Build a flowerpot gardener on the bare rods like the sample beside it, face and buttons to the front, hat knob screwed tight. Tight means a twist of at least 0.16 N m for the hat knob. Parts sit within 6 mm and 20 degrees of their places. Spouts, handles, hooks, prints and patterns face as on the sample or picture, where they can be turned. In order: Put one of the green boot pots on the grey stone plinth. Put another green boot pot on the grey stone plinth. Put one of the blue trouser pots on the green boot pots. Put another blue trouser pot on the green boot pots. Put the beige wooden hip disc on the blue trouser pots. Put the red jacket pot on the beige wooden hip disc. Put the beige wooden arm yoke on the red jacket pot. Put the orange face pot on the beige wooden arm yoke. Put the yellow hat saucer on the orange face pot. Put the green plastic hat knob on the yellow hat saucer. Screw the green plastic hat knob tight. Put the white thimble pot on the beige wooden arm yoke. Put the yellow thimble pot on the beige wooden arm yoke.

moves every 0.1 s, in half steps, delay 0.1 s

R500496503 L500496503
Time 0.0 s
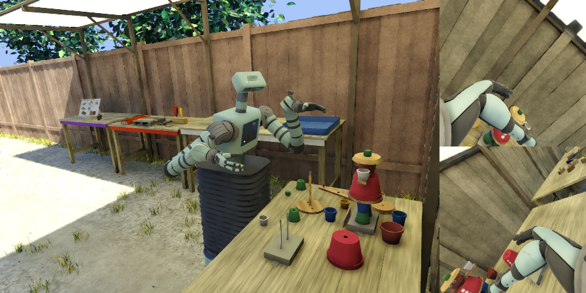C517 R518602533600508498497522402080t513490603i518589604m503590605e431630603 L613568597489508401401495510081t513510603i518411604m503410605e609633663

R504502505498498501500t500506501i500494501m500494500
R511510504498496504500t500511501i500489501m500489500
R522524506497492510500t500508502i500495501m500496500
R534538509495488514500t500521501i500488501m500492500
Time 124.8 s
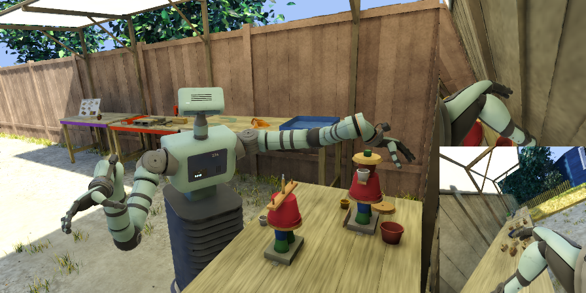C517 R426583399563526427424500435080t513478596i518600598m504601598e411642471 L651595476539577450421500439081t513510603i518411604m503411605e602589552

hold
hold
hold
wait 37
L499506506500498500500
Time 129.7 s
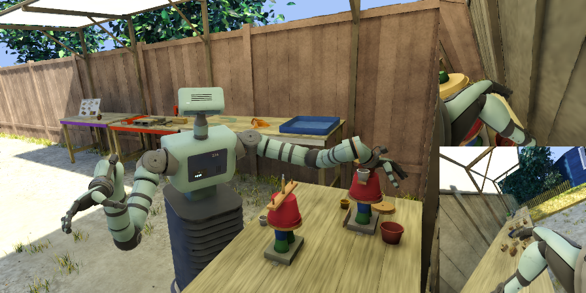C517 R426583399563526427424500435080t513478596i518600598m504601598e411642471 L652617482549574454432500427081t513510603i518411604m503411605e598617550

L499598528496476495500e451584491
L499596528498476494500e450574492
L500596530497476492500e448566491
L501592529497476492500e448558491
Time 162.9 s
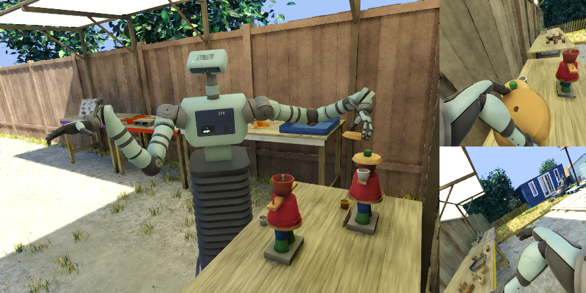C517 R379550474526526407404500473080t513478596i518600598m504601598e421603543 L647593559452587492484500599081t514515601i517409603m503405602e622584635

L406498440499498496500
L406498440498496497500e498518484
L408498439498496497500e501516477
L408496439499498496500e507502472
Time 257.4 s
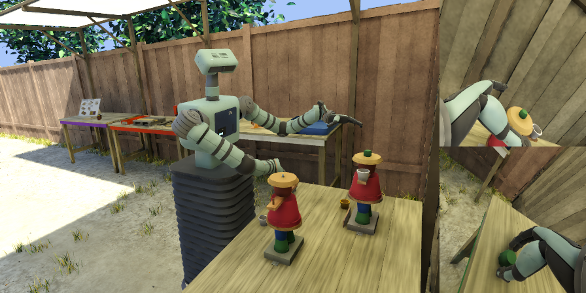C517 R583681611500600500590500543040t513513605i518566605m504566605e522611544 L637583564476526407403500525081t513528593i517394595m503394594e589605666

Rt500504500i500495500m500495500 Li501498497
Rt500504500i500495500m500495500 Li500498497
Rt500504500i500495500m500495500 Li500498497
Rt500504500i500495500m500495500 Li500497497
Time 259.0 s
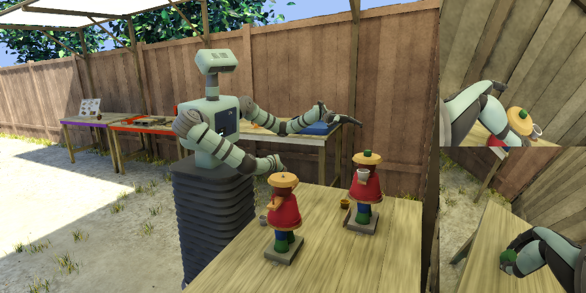C517 R583673610500600500590500543020t513522604i518555605m503556605e523609541 L637583564476526407403500525081t513528593i517394595m503394594e589605666

R497410472500498500500e535440447 Li500498497
R497404470e541418445 Li500497497
R500402463498498501500e534416445 Li501497497
R499404456498496501500e520430443 Li501497497
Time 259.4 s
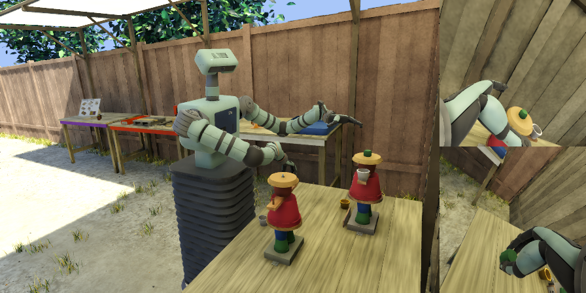C517 R584651603501600499590500544020t513522604i518555605m503556605e531593526 L637583564476526407403500525081t513528593i517395596m503394594e589605666

R498410447500494500500e508440440 Li500497497
R498416437500494500500 Li500497497
R500424426497492500500 Li500497497
R500438416497492500500e476464431 Li500497497
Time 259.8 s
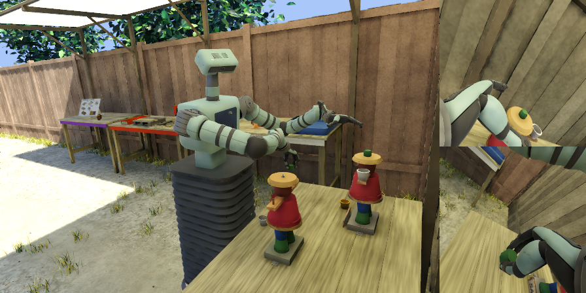C517 R584633589501600499588499548020t513522604i518555605m503556605e531581512 L637583564476526407403500525081t513528593i518394596m503394594e589605666

R499450411497490500500e466474431 Li500497497
R499464408497490500500 Li500497497
R499474411497490500500 Li500497497
R498484424497490500500 Li501497497
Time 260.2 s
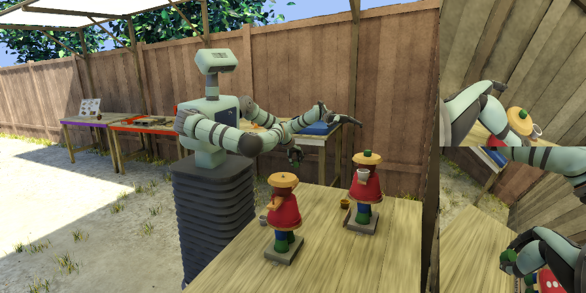C517 R585626572502600497584500554020t513522604i518555605m503556605e525577500 L637583564476526407403500525081t513528593i517394595m503394594e589605666

R499490441 Li501497497
R497496460500496500500 Li500498497
R499498476 Li500498497
R499498488 Li500498497
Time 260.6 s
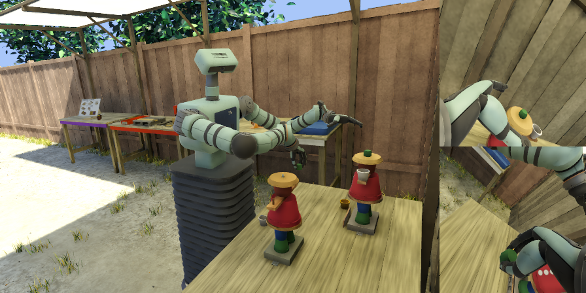C517 R585624561503600497582500558020t513522604i518555605m503556605e518574492 L637583564476526407403500525081t513528593i518394596m503394594e589605666

Li500497497
Li500497497
Li500497497
Li500497497
Li500497497
Li501497497
Li501497497
R496494501 L497494500i500497497
R496484501e500488503 L496484501i500497497e504482505
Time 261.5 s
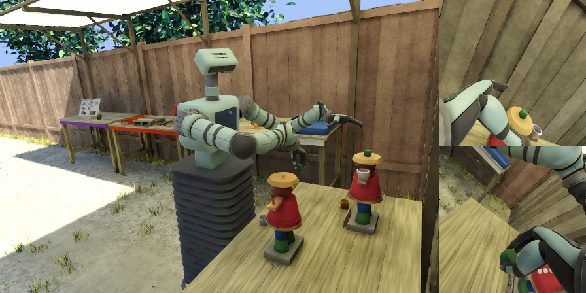C517 R585624560503600497582500558020t513522604i518555605m503556605e518574491 L637583564476526407403500525081t513528593i518394596m503394594e589605666

R497472500499500498500t501520493e496474505 L496470501i500497497e504460509
R497460500e493460508 L496456501i500497497e502444509
R496450501e493452508 L493448500i500498497e502438506
R496442501e495448506 L496440501i500498497e505434506
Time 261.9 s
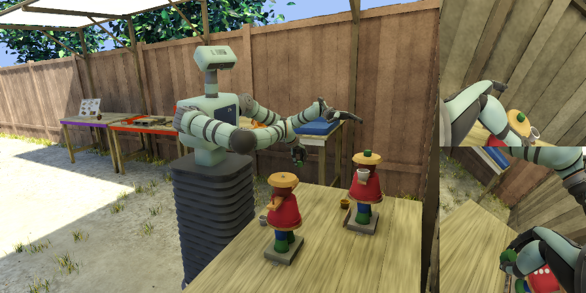C517 R585617560503600496582500558021t513522604i518555605m503556605e517565492 L637575564476526406403501525081t513528593i517394595m503394594e590593669

R497450500e495454506 L497450500i500498497e502442503
R499458498e495458506 L499458498i501497497e498450501
R499460498e495460506 L499460498i501497497e498452501
R497460500e495460506 L497460500i500497497e498452501
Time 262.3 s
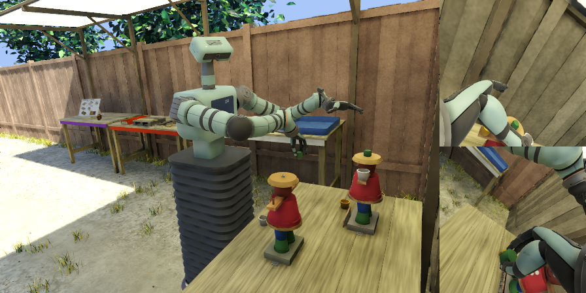C517 R585608560503600496582500558021t513522604i518555605m503556605e516557493 L637566564476526406403500525081t513528593i517395596m503394594e590584669

R496456501e496458505 L496456498i500497497e498450501
R496456501e496458505 L496458498i500497497e500452500
R496460498e496462505 L497462500i500497497e498456501
R497462500e496464505 L497460500i500497497e498454501
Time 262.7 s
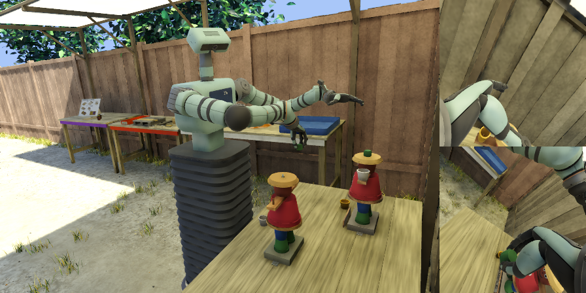C517 R585598560503600496582500558021t513522604i518555605m503556605e514546494 L637556564476526407403501525081t513528593i518394596m503394594e590571670

R497458500e498462504 L497458500i500497497e500450500
R497460500e498462504 L497460500i500497497e501452502
R497470500e498470504 L496470498i500497497e498458501
R497482500e498482504 L496482498i501497497e498470501
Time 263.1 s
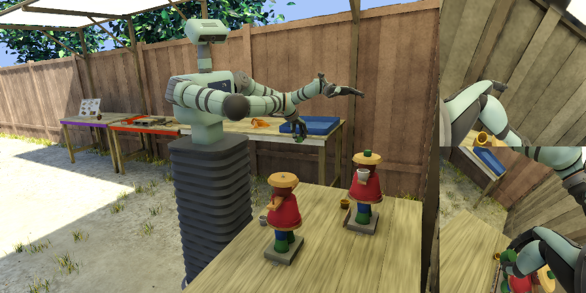C517 R585590560503600496582500558021t513522604i518555605m503556605e514538495 L637548564476526407403500525081t513528593i517394595m503394594e589560671

Li501498497
Li500498497
L497496500i500498497
Li500497497
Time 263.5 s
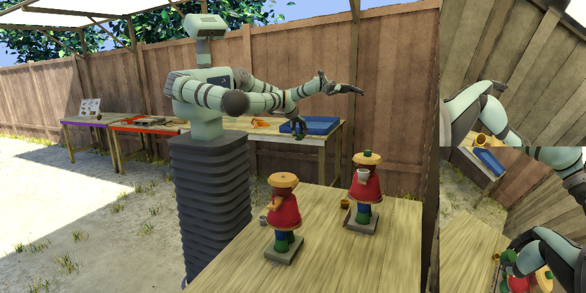C517 R585589560503600496582500558021t513522604i518555605m503556605e514537495 L637547564476526407403500525081t513528593i518395596m503394594e589559671

Li500497497
Li500497497
Li500497497
Li500497497
Li501497497
Li501497497
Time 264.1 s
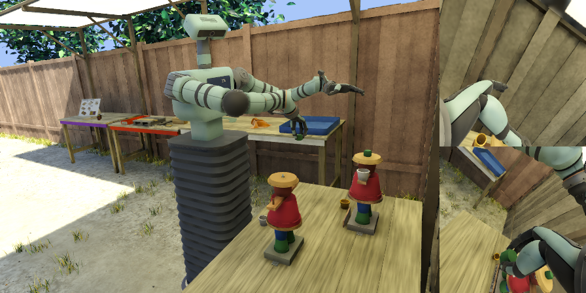C517 R585589560503600496582500558021t513522604i518555605m503556605e514537495 L637547564476526407403500525081t513528593i518394596m503394594e589559671

Li500497497
Li500497497
R494494495500498500500 Li500497497
R489490486 Li500497497
R480484470501498502500 Li500498497
R473476453501496502500 Li500498497
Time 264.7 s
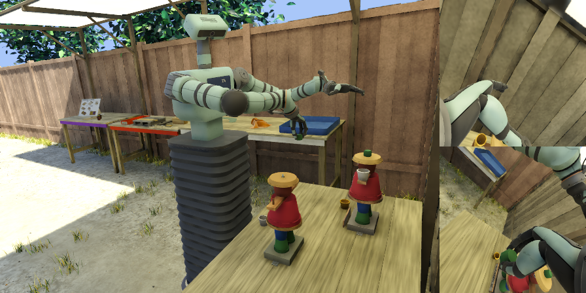C517 R583587556503600496581500559021t513522604i518555605m503556605e511536493 L638547564476526407403500525081t513528593i517394595m503394594e589559671

R464470437501496502500 Li500498497
R457468422501494502500 Li500497497
R452470411501494502500 Li501497497
R450474405501494502500 Li501497497
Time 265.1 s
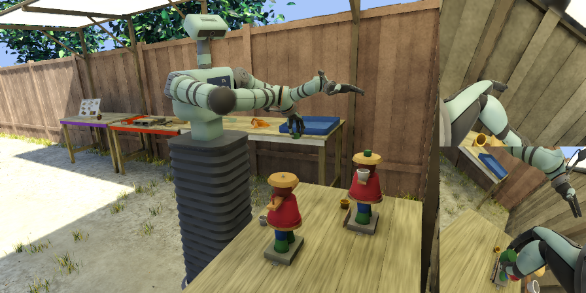C517 R577582543502600497579500562021t513522604i518555605m503556605e502532485 L637547564476526407403500525081t513528593i517395596m503394594e589559671

R449482404501492502500 Li500497497
R447494402502492503500 Li500497497
R450508402502492503500 Li500497497
R453524406501492502500 Li500497497
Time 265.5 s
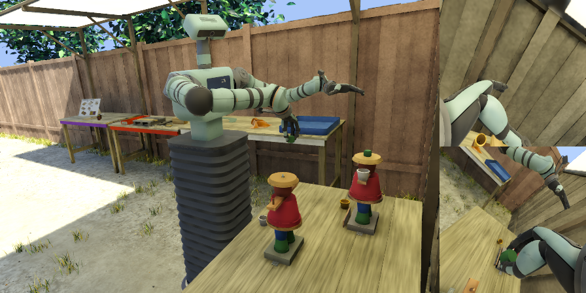C517 R565581519501600499575500567021t513522604i518555605m503556605e481531475 L637547564476526407403500525081t513528593i518395596m503394594e589559671

R452536411501494502500 Li500497497
R454544415501494502500 Li500497497
R460544425501494502500 Li500497497
R468542439 Li501497497
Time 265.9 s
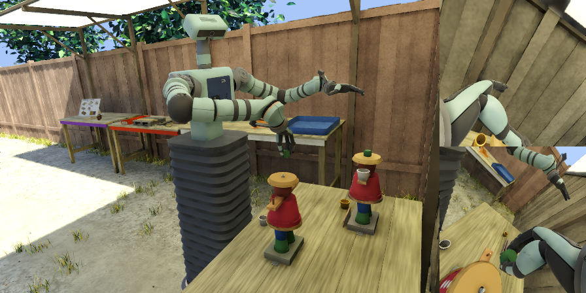C517 R556589502500600500572499570021t513522604i518555605m503556605e471534473 L637547563476526407403500525081t513528593i517394595m503394594e589559671

R479536461498498501500 Li501497497
R487530482498498501500 Li500498497
R494520495 Li500498497
Li500498497
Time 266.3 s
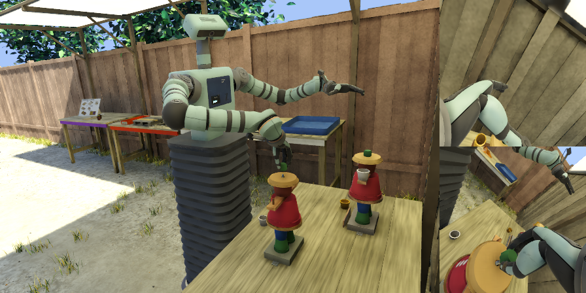C517 R553597494500600500570500571021t513522604i518555605m503556605e467539473 L637547563476526407403500525081t513528593i518395596m503394594e589559671

Li500497497
Li500497497
Li500497497
Li500497497
Li500497497
Li501497497
R500498503 Li501497497
Li500497497
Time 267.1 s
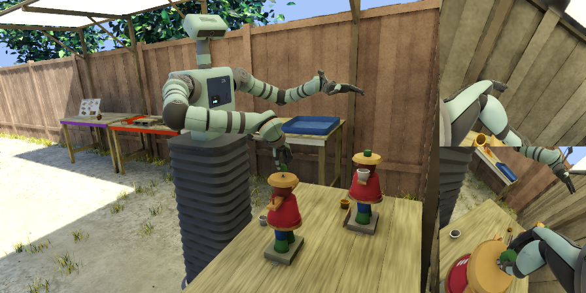C517 R553597494500600500571500571021t513522604i518555605m503556605e467539473 L637547563476526407403500525081t513528593i517394596m503394594e589559671

R498496501 Li500497497
Li500497497
Li500497497
Li500498497
Li500498497
Li500498497
Li501497497
Li501497497
Li500497497
Li500497497
Li500497497
Li500497497
Li500497497
Li500497497
Li500497497
Li500497497
Li501497497
Li501498497
Li500498497
Li500498497
Li500497497
Li500497497
Li500497497
Li500497497
R498500501t500520494m501491497 Li500497497
R498506501 Li501497497
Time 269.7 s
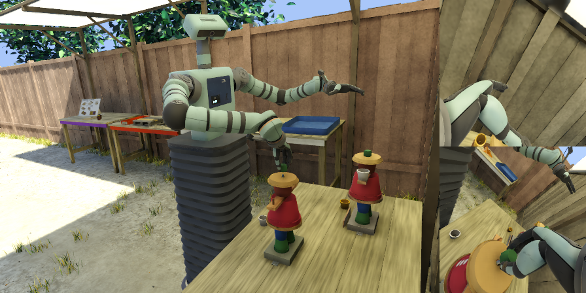C517 R553597494500600500571500571021t513522604i518555605m503556605e467539473 L637547563476526407403500525081t513528593i517395596m503394594e589559671

R497510502 Li501497497
R496510501 Li500497497
R497512500 Li500497497
R498512501t503521494i499487496m501492497 Li500497497
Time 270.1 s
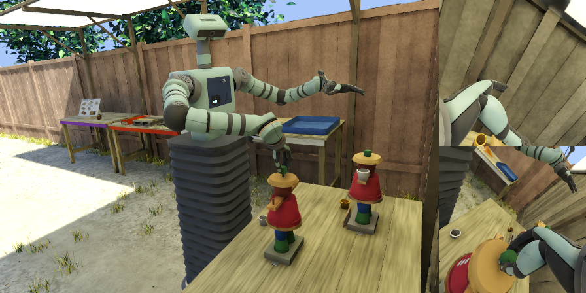C517 R553600494500600500570500571021t511521604i518554605m504556605e467541473 L637547563476526407403500525081t513528593i518394596m503394594e589559671

R498510501 Li500497497
Li500498497
Li500498497
Li500498497
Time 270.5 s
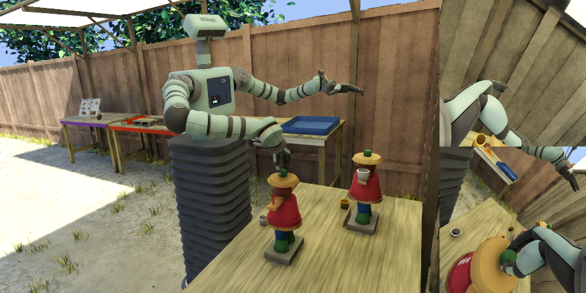C517 R553602494500600500570500571021t512521605i518554605m505556605e467542474 L637547563476526407403500525081t513528593i518395596m503394594e589559671

Li500497497
Li501497497
Li501497497
Rt503522493 Li500497497
Li500497497
Li500497497
Li500497497
Li500497497
Li500497497
Li500497497
Li500497497
Rt504522493 Li501497497
Li501498497
Li500498497
R497498502 Li500498497
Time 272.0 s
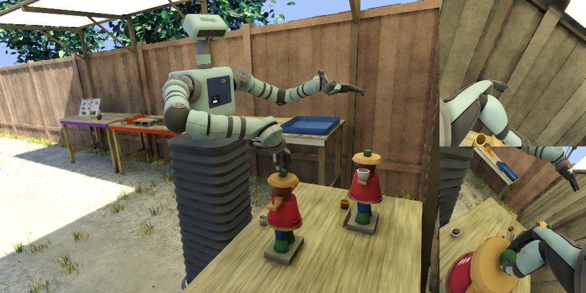C517 R553602494500600500570500571021t513521605i518554605m505555605e467542474 L637547563476526407403500525081t513528593i518395596m503394594e589559671

Li500497497
Li500497497
Li500497497
Li500497497
Li500497497
Li501497497
Li501497497
Li500497497
Li500497497
Li500497497
Li500497497
Li500498497
R500498500500510500500 Li500498497
R500498500500522500500 Li500498497
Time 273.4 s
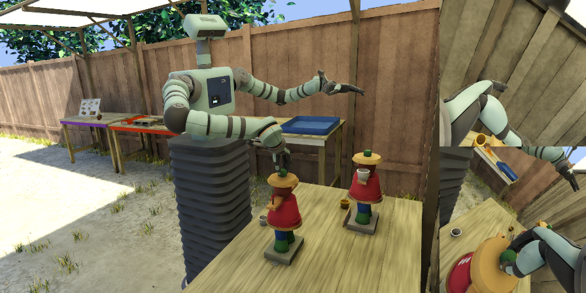C517 R553602494500600500571500570021t513521605i518554605m505555605e467542474 L637547563476526407403500525081t513528593i517394596m503394594e589559671

R498498501500534500500 Li500497497
R498498501500544500500 Li501497497
R499500498498562501500 Li501497497
R497500500498580501500 Li501497497
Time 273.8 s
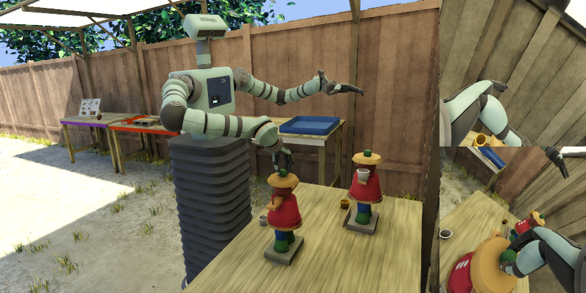C517 R553602494499600500586500552021t513521605i518554605m505555605e464540473 L637547563476526407403500525081t513528593i517395596m503394594e589559671

R498498501500588500500 Li500497497
R498500501499590498500 Li500497497
R500498500499592498500 Li500497497
R502498499499592498500 Li500497497
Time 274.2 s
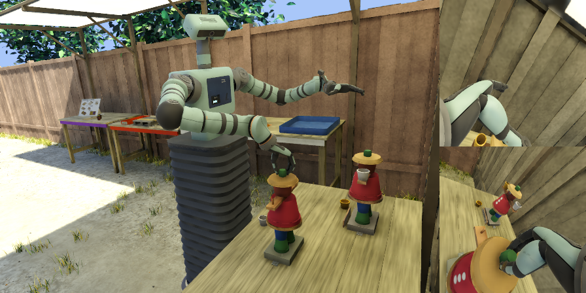C517 R553602494499600500598501483021t514521605i518554605m505555605e463542473 L637547564476526407403500525081t513528593i518394596m503394594e589559671

R502498499499592498500 Li500497497
R500498500497592500500 Li500497497
R499498498498592501500 Li500497497
R499496498498590501500e569524523 Li500498497
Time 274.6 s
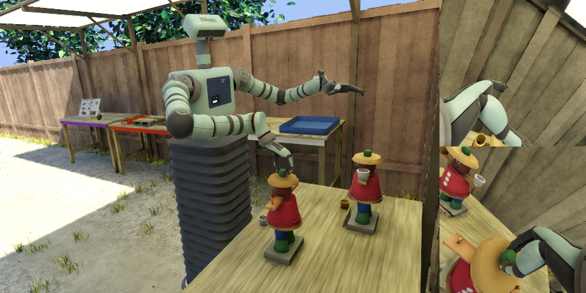C517 R553602494500600501571500430021t514521605i518554605m505555605e470548476 L637547563476526407403500525081t513528593i518394595m503394594e589559671

R497496500498576501500 Li500498497
R498496501498558501500 Li500497497
R498496501498534501500 Li500497497
R497496500498512501500 Li500497497
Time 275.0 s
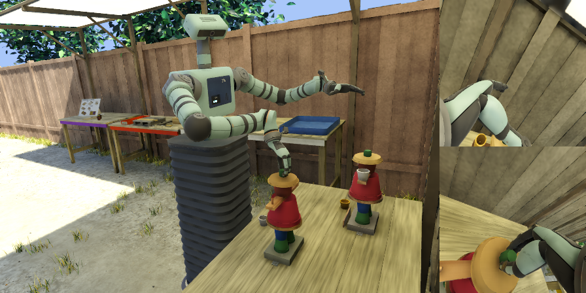C517 R554602494501600501522500402021t514521605i518554605m505555605e482552480 L638547563476526407403500525081t513528593i517395596m503394594e589559671

R496496501 Li501497497
Li501497497
Li500497497
Li500497497
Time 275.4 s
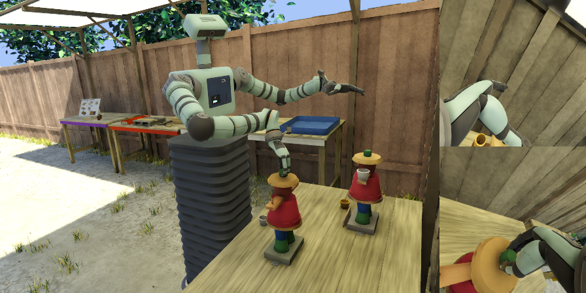C517 R554602494500600500517500401021t514521605i518554605m505555605e484552481 L637547563476526407403500525081t513528593i518395596m503394594e589559671

Li500498497
Li500498497
Li500497497
Li500497497
Li500497497
Rt502512497i499493498m500496499 Li501497497
R499496498t500501500i500499500m500499500 Li501497497
Rt500499500i500501500m500501500 Li500497497
R497498500t500499500i500501500m500502500 Li500497497
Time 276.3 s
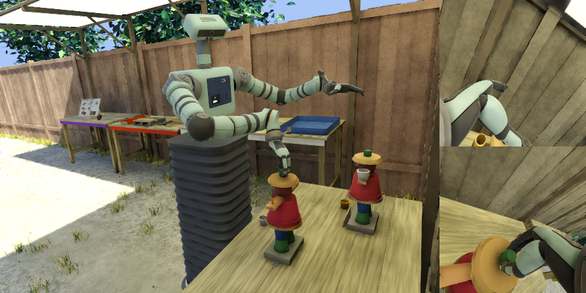C517 R554602493500600500517500401025t514519605i518556605m505557605e484552481 L637547564476526407403500525081t513528593i518394595m503394594e589559671

Rt500499500i500502500m500502500 Li500498497
Rt500498500i500503500m500503500 Li500498497
R497498500500490500500t500493500i500508500m500508500 Li500497497
R497498500500468500500t500489499i500511500m499510500 Li500497497
R497498502501442502500t499493500m499508500 Li500497497
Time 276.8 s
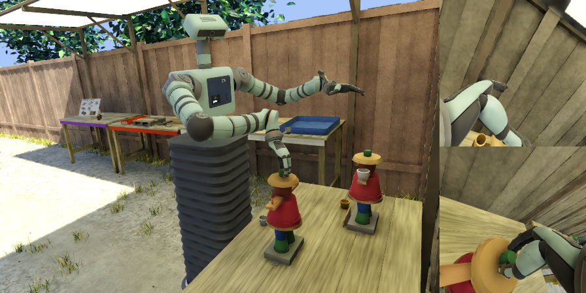C517 R554602493500600500527500404038t513513605i518564606m504564605e481552480 L637547564476526407403500525081t513528593i517394596m503394594e589559671

R497496502500416500500 Li500497497
R497496502502402499500 Li501497497
R497496502502398499500t500501500e435458476 Li501497497
R497496502502396499500 Li500497497
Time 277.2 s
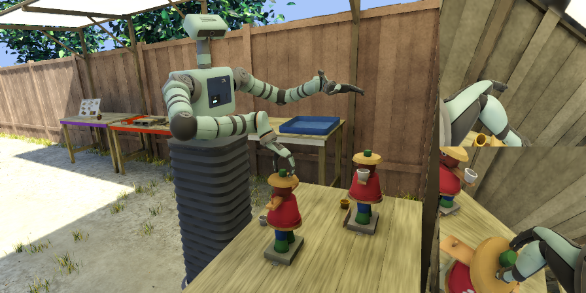C517 R553603494499600500582501443046t513509605i518568605m504568605e467547475 L637547564476526407403501525081t513528593i518394596m503394594e589559671

R498498504502396499500 Li500498497
R498498504502398499500 Li500498497
R497496500502402499500 Li500497497
R499494498502406499500 Li500497497
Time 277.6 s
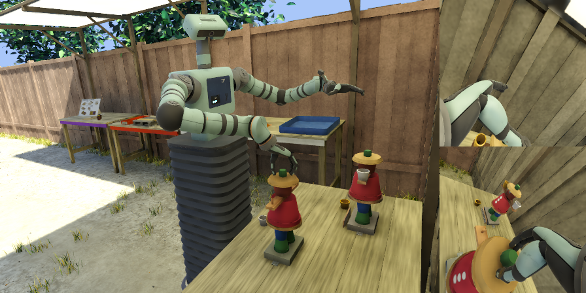C517 R553603494499600499599501516046t513510605i518568605m504568605e463537472 L637547563476526407403500525081t513528593i518395596m503394594e589559671

R500494500502404499500 Li500497497
R498494501502400499500 Li500497497
R497496502502396499500 Li501497497
R495496504502396499500 Li501497497
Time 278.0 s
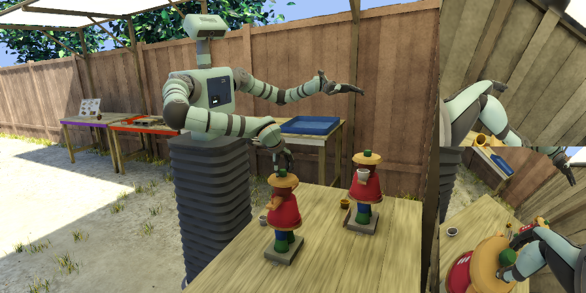C517 R553602494499600499569501572046t513510605i518568605m504568605e467539473 L637547563476526407403500525081t513528593i517394596m503394594e589559671

R497496502500396500500 Li500497497
R497496502500396500500 Li500498497
R497498502498396501500 Li500498497
R497498500498396501500 Li500497497
